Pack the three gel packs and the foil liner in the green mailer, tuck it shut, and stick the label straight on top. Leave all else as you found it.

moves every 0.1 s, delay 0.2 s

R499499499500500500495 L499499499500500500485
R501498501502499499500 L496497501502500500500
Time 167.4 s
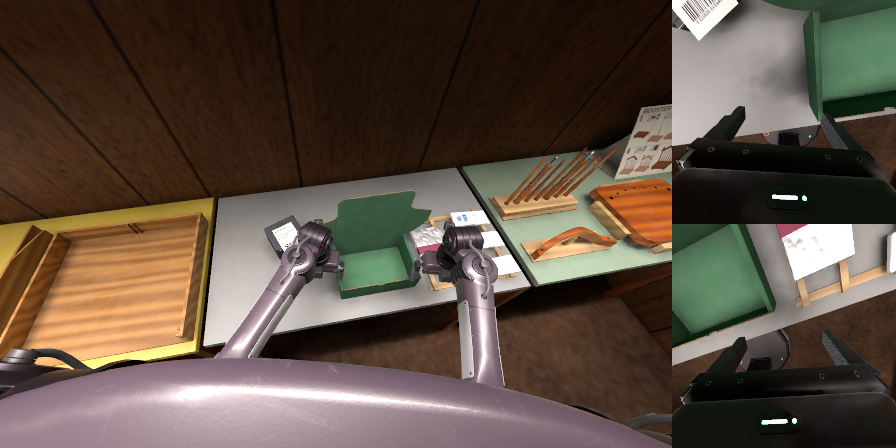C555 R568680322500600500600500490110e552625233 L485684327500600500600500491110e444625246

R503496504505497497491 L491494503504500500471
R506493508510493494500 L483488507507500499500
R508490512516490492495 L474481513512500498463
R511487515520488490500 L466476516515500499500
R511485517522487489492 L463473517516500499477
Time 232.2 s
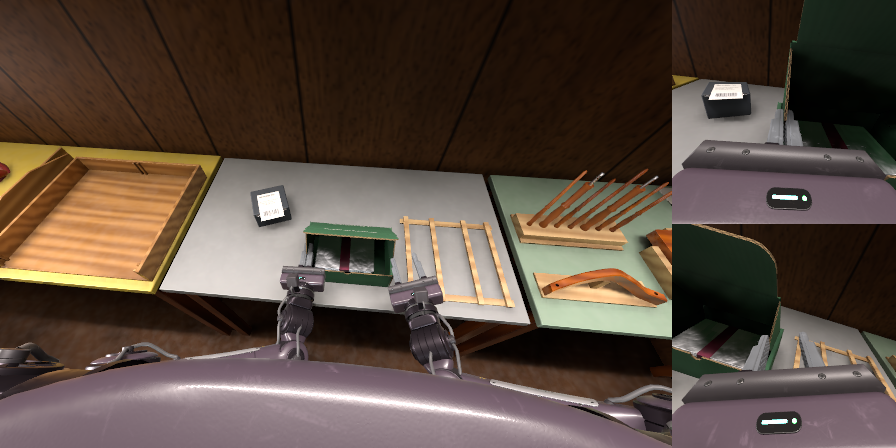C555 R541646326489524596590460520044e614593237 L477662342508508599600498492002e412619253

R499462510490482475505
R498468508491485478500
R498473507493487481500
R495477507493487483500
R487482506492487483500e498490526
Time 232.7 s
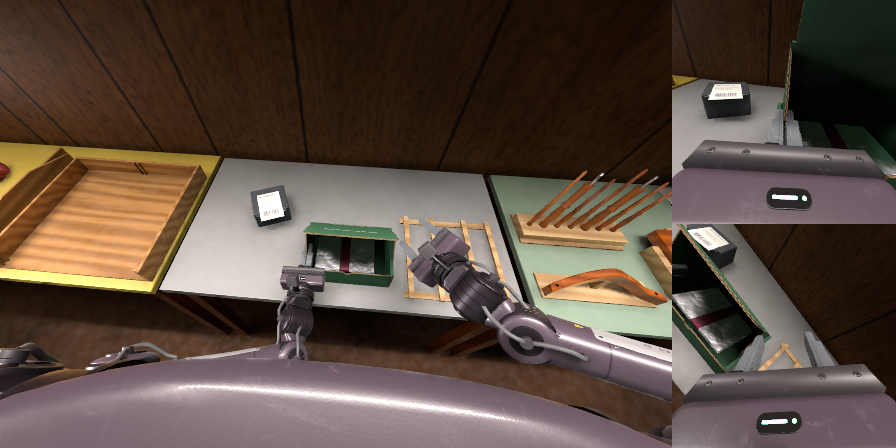C555 R542624332476551583549432555058e625569237 L477662342508508599600498492002e412619253

R480485505492487482500e491497543
R470491505493488483500e481507557
R457497503494490485500e467515570
R450501500496493489500
R451503498498497494500
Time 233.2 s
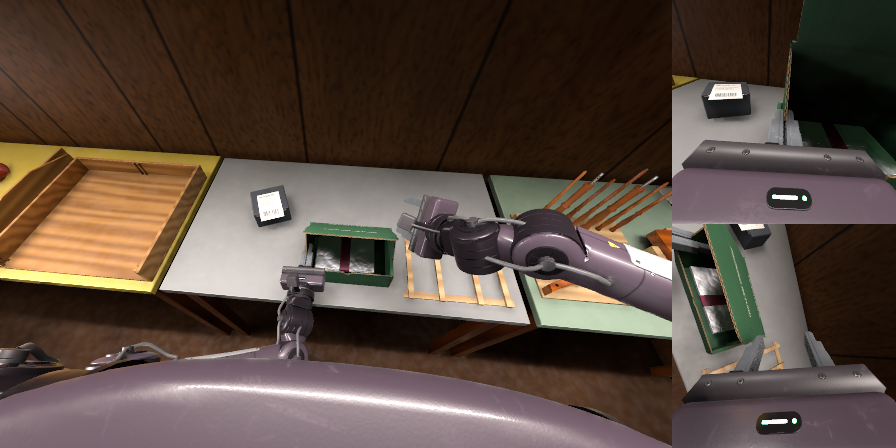C555 R531618336477566571516430570058e617569262 L477662341508508599600498492002e412619253

R461505496
R473503497
R486502497
R495501498
hold
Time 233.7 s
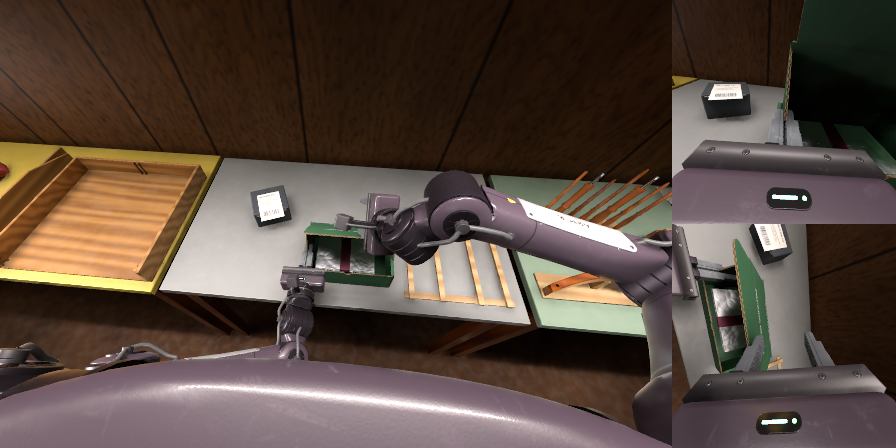C556 R510619335479570568507431572058e601576280 L478662341508508599600499492002e413619253

hold
R500499498
hold
hold
L499499500
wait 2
R500502498499500499500
R500505495498500499500
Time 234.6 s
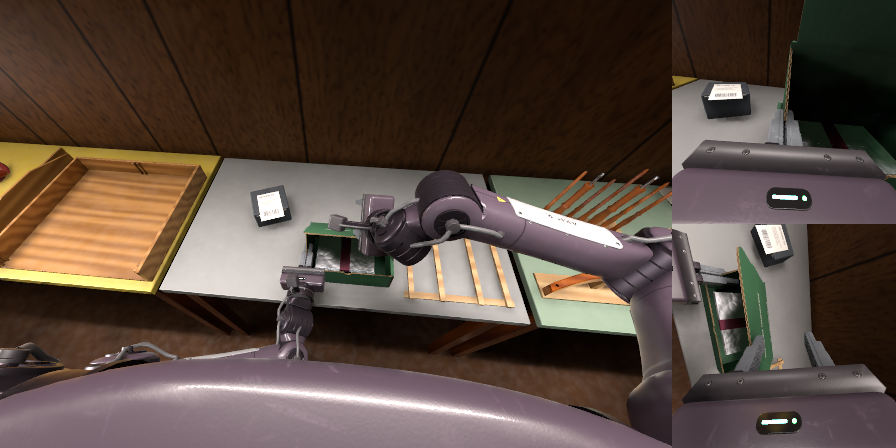C555 R510619335479570568507432572058e600576281 L478662341508507599600499492002e412619253

R499510491497502498500
R499515489496503496500
R498519489494504495500e479499517
R498522489493506494500e473488524
R498523493492506493500e470472528
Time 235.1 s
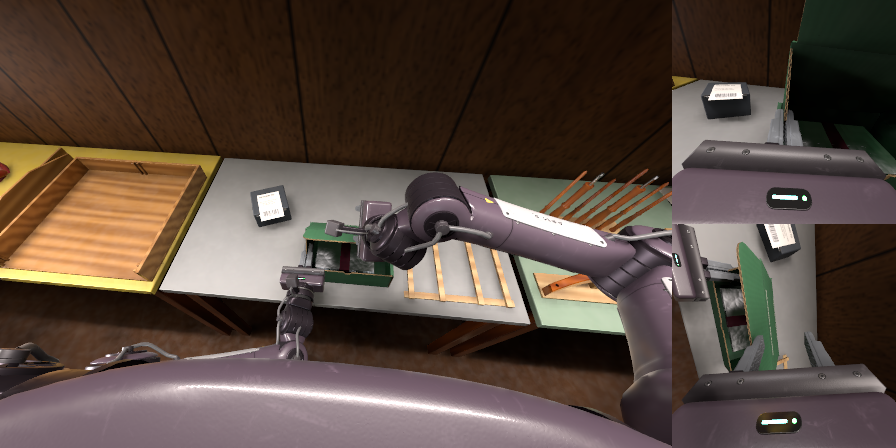C555 R510624332484574565507435576057e594577285 L477662341508507599600499492002e413619253

R499524496491506492500e470464528
R501523500490506493500e473473520
R502523504488505494500e480485512
R502521507487503496500e487487508
R503519510486502499500e492490504
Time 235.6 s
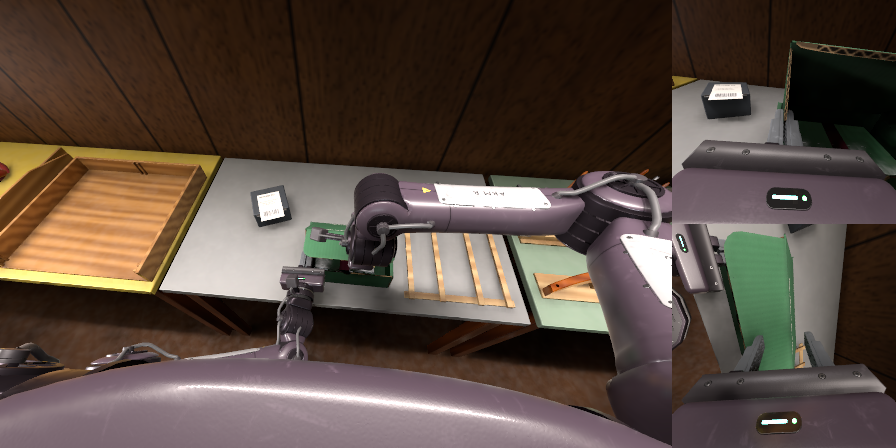C556 R510636331501585552508448585058e580564297 L478662341508507599600498492002e413619253

R503516511485501500500e495489504
R503514512485500501491e492488504
R502512511487500502500e493492503
R501509509488500502500e492494503
R501507505491500501500e491496503
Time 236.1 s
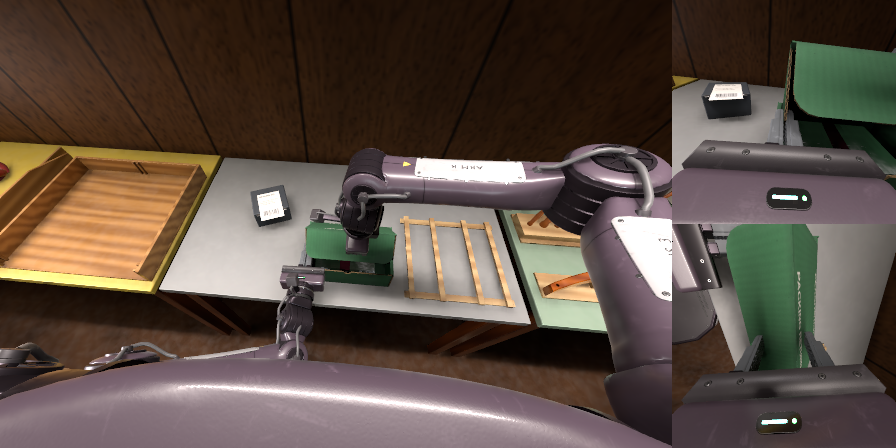C556 R510645336503596526510474596058e576558300 L478662342508508599600499492002e413619253

R501506502495500501500 L501498498501500499510
R501505501497500501500
hold
R501504499500500500500
L500500498
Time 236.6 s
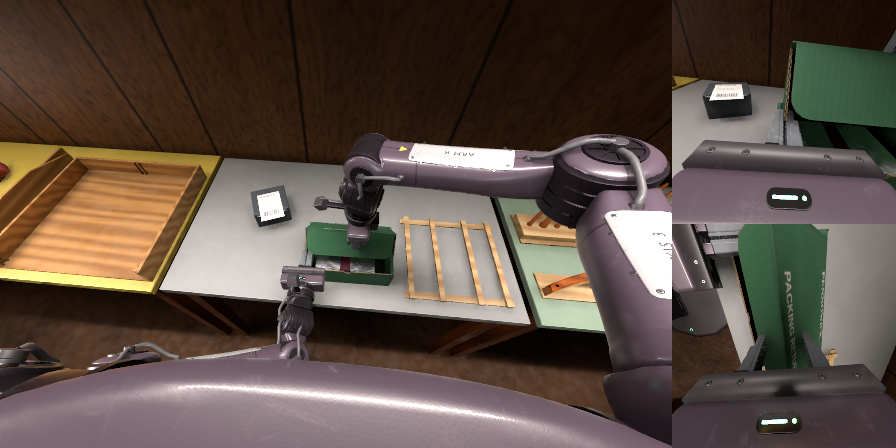C555 R511648339501599514510486599050e573557301 L478662342507507599600498493012e413619253

L500500493e499501492
L499499486e498502485
R501504499502500500500 L497499477500500502500e495501480
R500507497506500499500 L493497472500500504500e492499476
R500511495511500499500 L486497476499499509500e488496476
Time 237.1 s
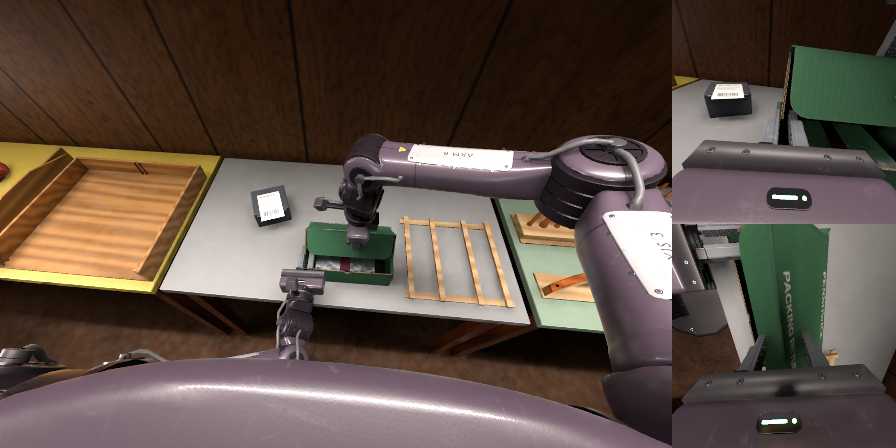C555 R510648339502599515509485598050e573557301 L477661337508507599600498492012e412619247

R500514493515500499500 L478498485499499515500e484493482
R500517492517500499500 L471498494498499521500
R500518492518500498500 L467499501498498524500e481490495
R500518492517500498500 L468499506498498526500e485491495
R500517493516500499500 L471500509498498526505e488493500
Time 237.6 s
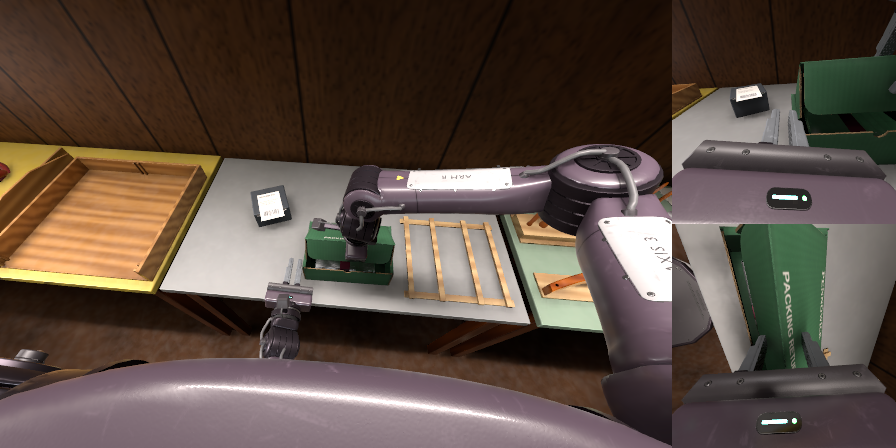C555 R510656335505591542508458590050e574561300 L464660330503511599595530494012e403615239

R500513494512500499500 L479500515498499526500
R500508496508500499535 L487501520498498526500
R500504497504500500500 L491502524498498526500
L494502525498498526509
L495502526498498526500
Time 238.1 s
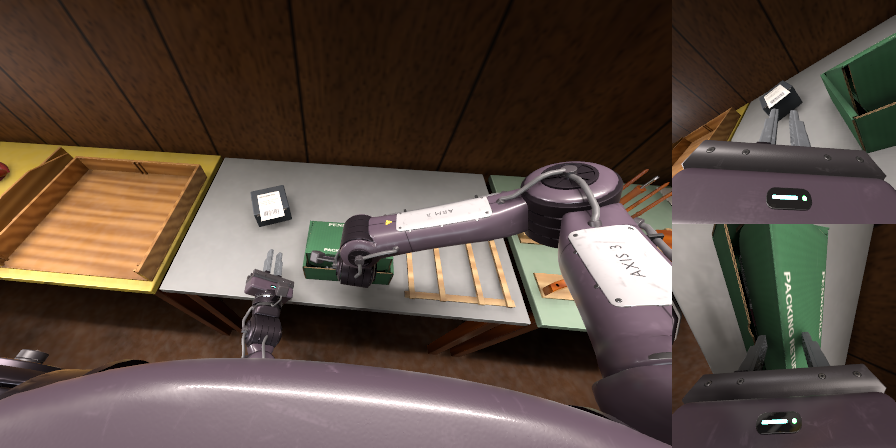C555 R510661333506581559508441580050e572567300 L453661337494514599573569494017e401614243

R500499497499500500500 L495502526497498525500
R500498494497500501500 L495502526497498525500
R500498489494500501500 L495502526498499526500
R500499487493500500500 L495503524498499524500e514502521
R499501485492500501500 L496505522498499520500
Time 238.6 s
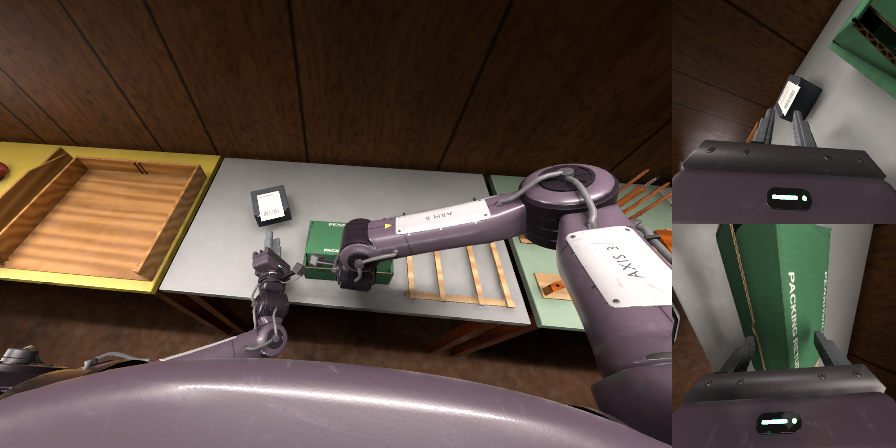C556 R510661330505583555508445583085e572567299 L450663354483512598526596492026e408617251

R499506485494500501500 L496510518499499514500
R500512488496500500500 L497514512499499508500
R500517490e495506500 L499511507
R500519492 L500508503
R500518494 L500504500500500500500
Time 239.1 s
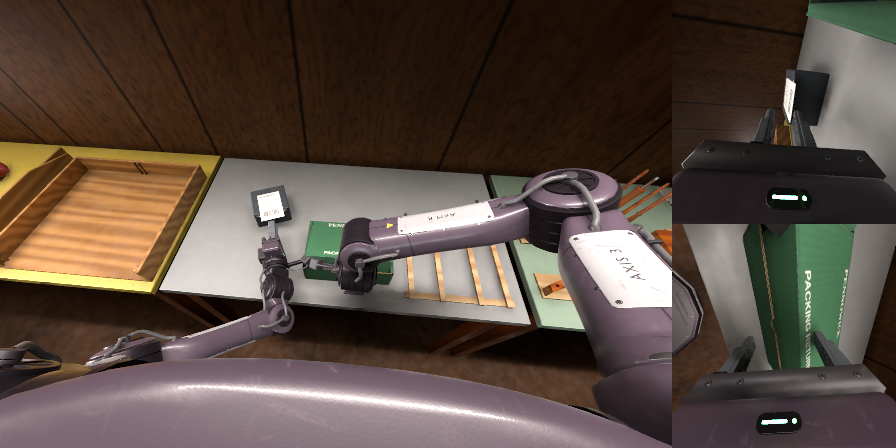C556 R509665324505588547508453588085e572569298 L448668363479510597503599490026e415619258

R500516495
R500513497
R500510498
R500506499
R500504499
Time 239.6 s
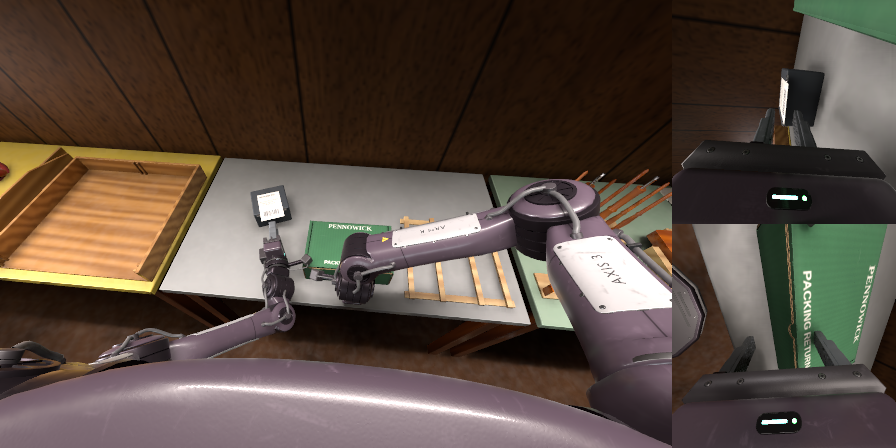C556 R509674322505588547508453588085e570573298 L447670363479510597503599490026e416619258

hold
hold
hold
hold
L499500503
L498501508
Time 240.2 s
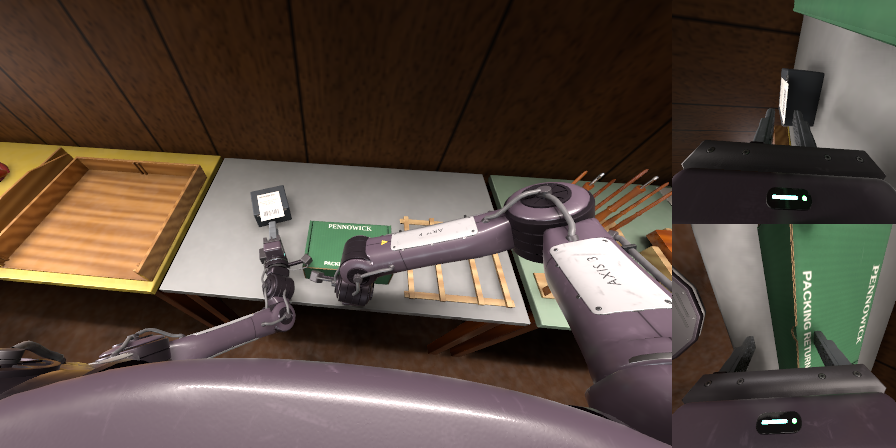C555 R509675323505588548508452587085e570573298 L447670364479510597503599490026e416619258

L497502514
L497503518
L496503519
L496501517
L497501512
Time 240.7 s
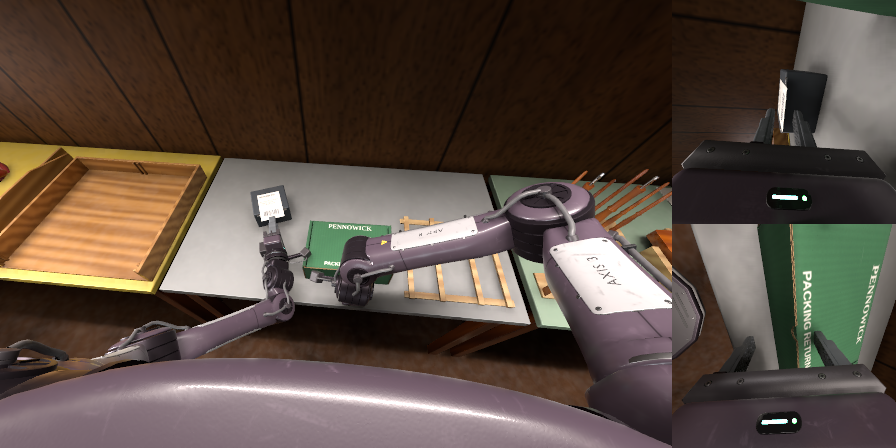C555 R509675323505588548509452587085e570573298 L445671373479510597503599491026e420619263

L498500507
hold
hold
L501499499500500501474
hold
hold
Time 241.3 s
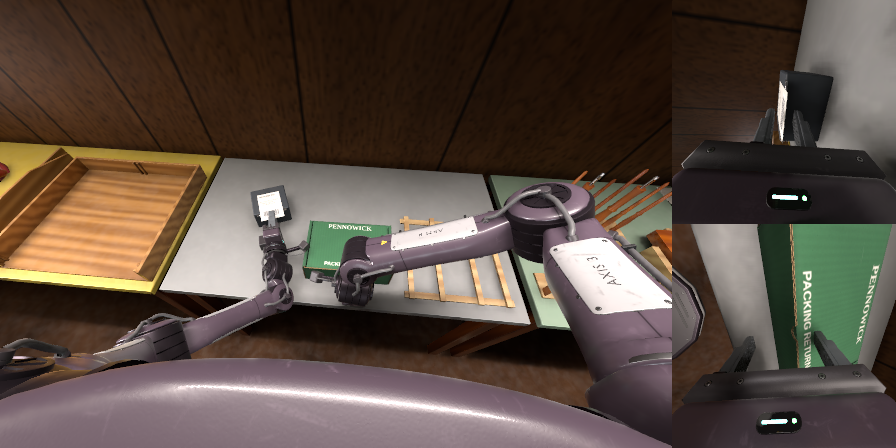C555 R509675323505588548509452587085e570573298 L445672376479510597503599490026e421618265

hold
hold
hold
hold
hold
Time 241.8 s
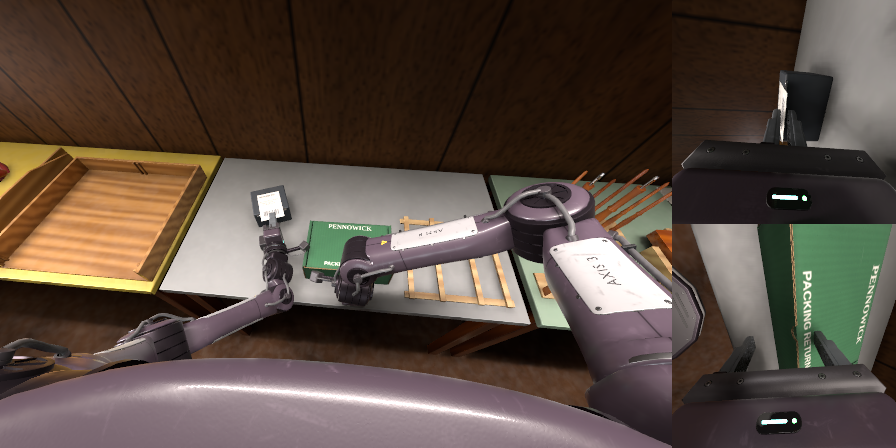C555 R509675323505588548509452587085e570573298 L445671376479509597503600491001e421618265

hold
hold
R501497499 L500500499498500499500
R501491500498500500475 L500496499497500499500
R504482506497500500500 L500490498497500499500
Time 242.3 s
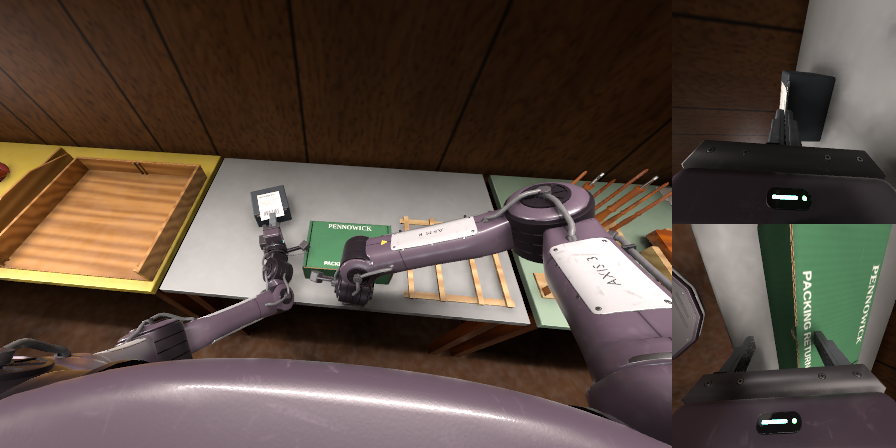C555 R509675322505588547508453588085e570573298 L445671376479510597503600491000e421618265

R508477513496500501460e512481502 L500482496497500499500
R513477523493500501460 L502475493497500500500
R519478532490500501460 L505470491498501500500e478491498
R522480538489499501460 L511473484498504499500e478490496
R523481540489499501460 L519479475498506499500e480492491
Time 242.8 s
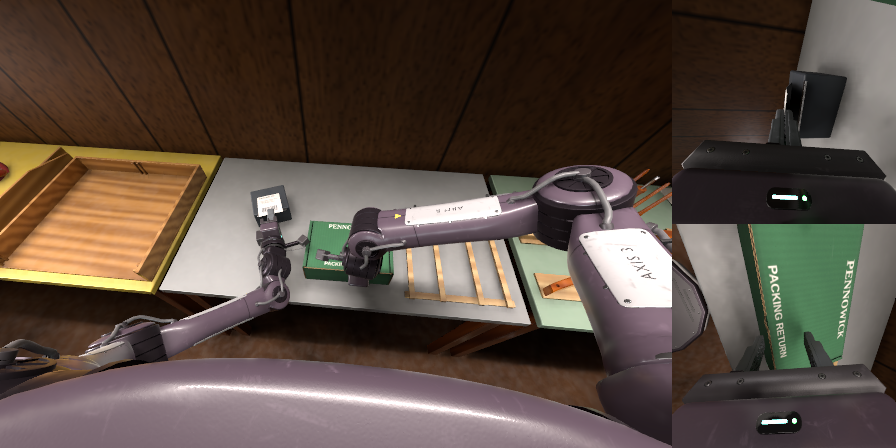C556 R515664332504593537509463592045e578564298 L446661373479515597504599485000e411615262

R522481538489500501460 L528486465499510500500
R520483534489500501466 L535492458501513500500
R515487525492500501500 L538496453501514500500
R510491516495500501500 L540497453500514500500
R505496507 L544497459501513500500
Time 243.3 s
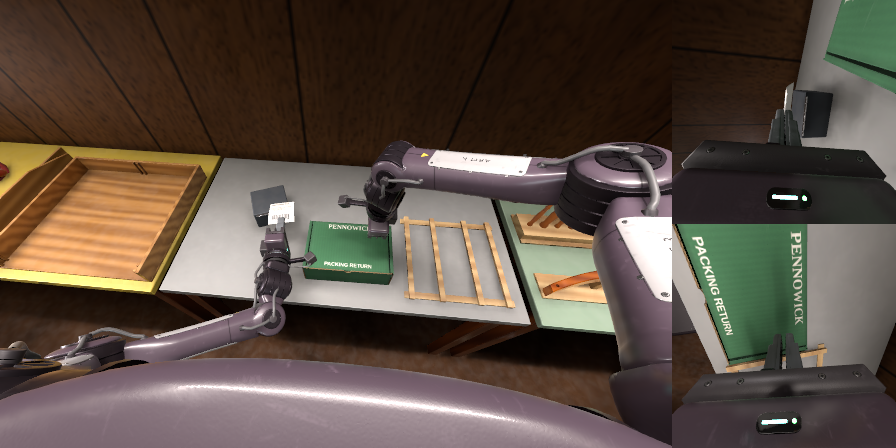C556 R525655352502598518509482598000e579557298 L461654353499518598501598482000e401612255

L546499467501510500500
R501500499 L552501478500506500500e525515501
L556501488500503500500e538518505
L555501494e544518504
L552502496500501500500
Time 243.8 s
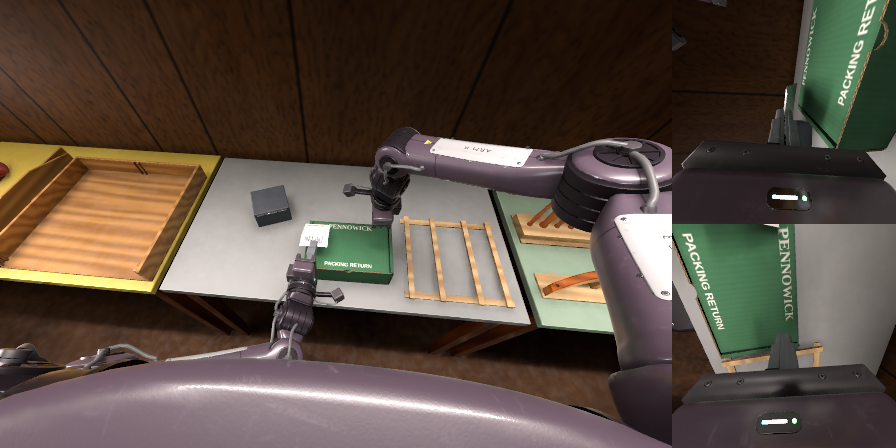C556 R527654354501599516509484598000e578557299 L488654338515518597499598482000e411618252

L539501497
L524500497
L510500498
L502499499
hold
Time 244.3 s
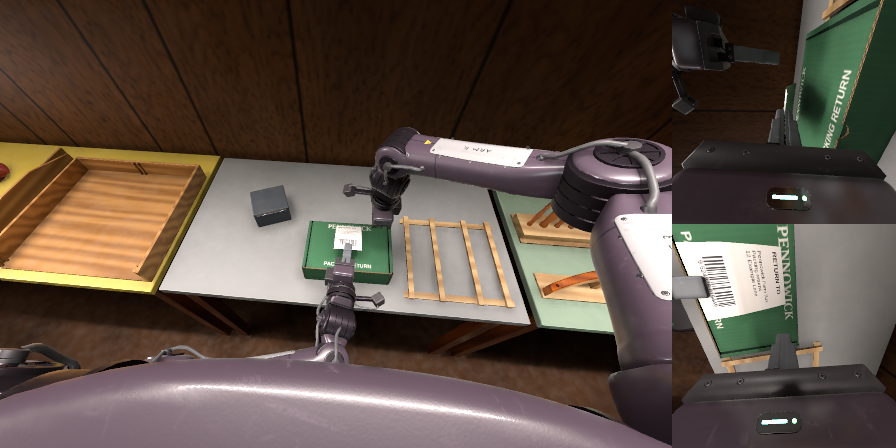C556 R527654354501599516509484598000e577557299 L506655336515518597498598483000e427623252

hold
hold
hold
R495501499499500500500 L500504499
R490502499498500500500 L500508498
R483504500496500500500 L499513497
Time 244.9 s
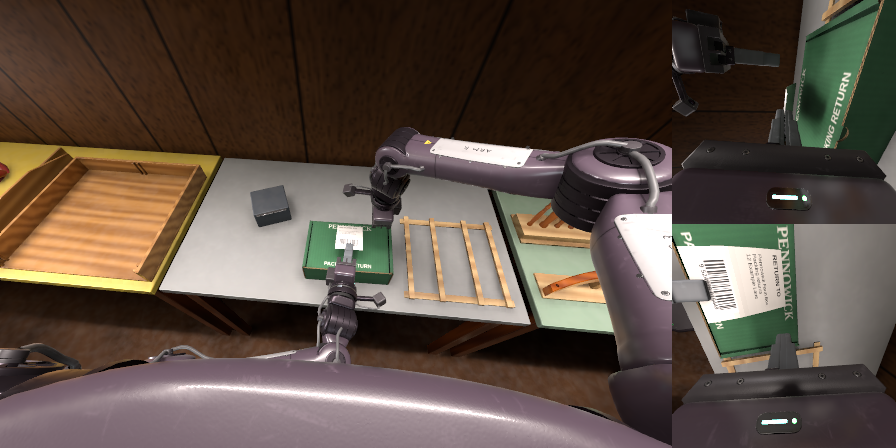C556 R526654354501599516509484598000e576557299 L506655337516518597498598482000e427623252

R477506500495500500500 L499517496501500500500
R473508501495499500500 L499518496
R472509500494499501500 L499516495
R475511500495500501500 L499511495
R481514500496500500500 L500506496
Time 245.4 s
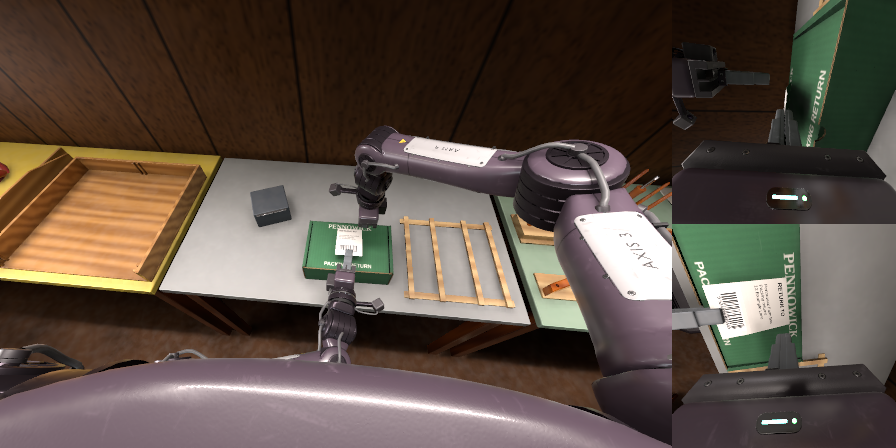C556 R515658355501600507508493599000e561561302 L506663335515517597498599483000e430624250

R489516499 L500503498
R495517499
R499514499
R500511499
R501507499
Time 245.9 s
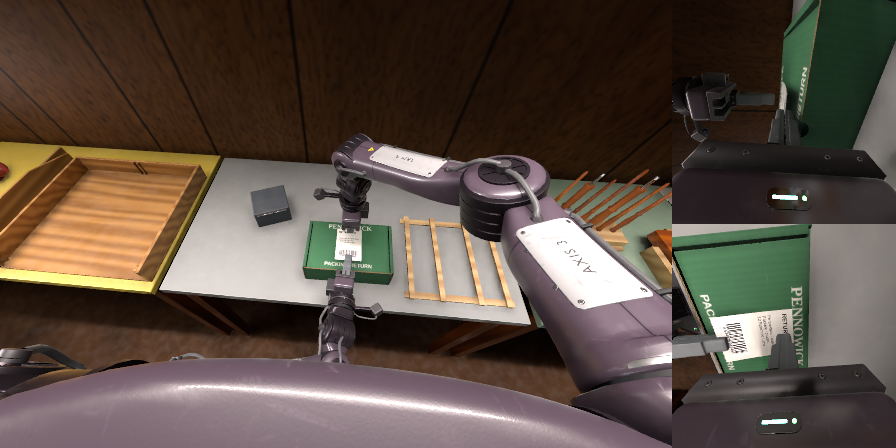C556 R508666356500600502508498600000e550567301 L506666334516517597499599483000e431624250

R501504499 L500499499
hold
hold
R501502498499501500500 L500499499500500500510
L500499499500499500509
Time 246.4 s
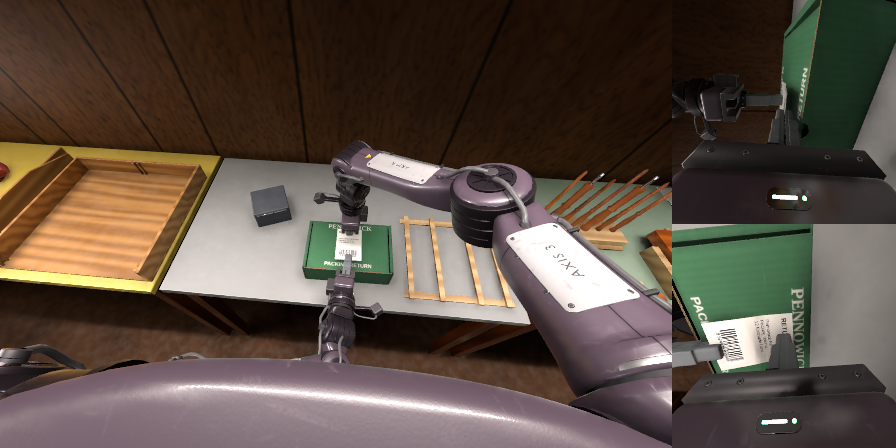C555 R508669356500600502508498600000e548568302 L506666335516517597499599483000e431624250

R501503498 L500498499
hold
L500498496
L499497492
L498496483
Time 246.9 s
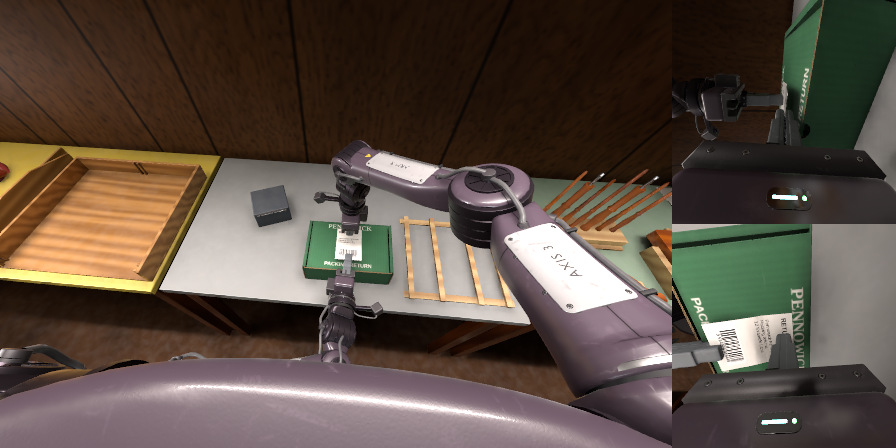C555 R508669356500600501509499600000e548568301 L506666335515517597499599483008e431624250

L497496475
L496498475499500500500
L497502477499499501500e499501482
L499511483498497501500
L501518490496496501500
